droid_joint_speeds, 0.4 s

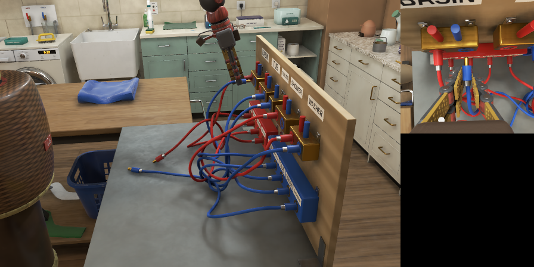R joints -18 48 12 71 -11 32 27, 805 224 273, 30 -1 -95, -1 -100 0, 16. Torso joints 478. Base. Camera 593 -995 664, 5 90 -44, 100 -8 -4

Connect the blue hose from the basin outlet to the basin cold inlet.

[0.01, 0.08, -0.02, -0.09, 0.00, 0.03, -0.01, 1.00, 0.000, 0.000, 0.000, 0.000]
